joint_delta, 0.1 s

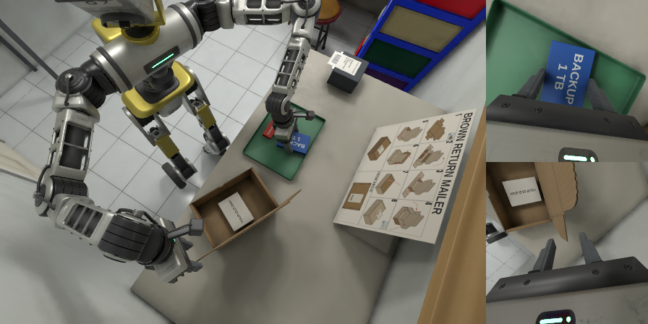R joints 88 40 -54 74 -104 103 -52, 576 -271 1111, 32 15 -93, 94 -18 30, 44. L joints 102 43 -119 109 -114 71 102, 486 224 882, 36 20 -91, 48 -88 0, 76. Torso joints 392. Base. Camera 646 -188 1702, -25 25 -94, 68 74 1

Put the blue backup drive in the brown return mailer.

R500501500501500500500500 L510504506505510509494495 B500500500
